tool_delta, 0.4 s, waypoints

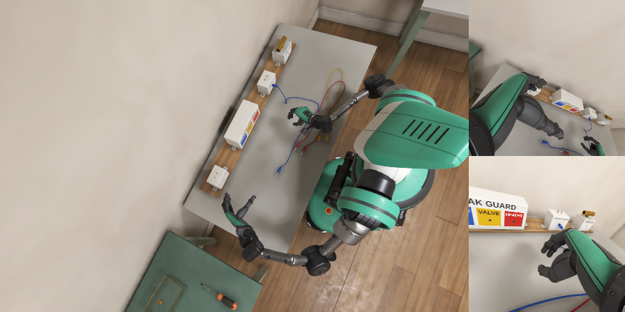R 46 1314 586, -43 90 7, -42 -27 86, 24, tips 15 27 125, 24 67 126, 6 66 126, -10 40 66, -22 39 59. L -190 1042 152, 22 36 91, 96 -25 -14, 96, tips 15 12 123, 21 -106 124, 4 -106 125, -13 -107 122, -28 -104 102. Base. Camera 1402, -19 94 29, 98 20 0

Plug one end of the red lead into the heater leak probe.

R519417503531480459499t500500500i500500500m500500500r500500500l501500500 L500500500 B500500500
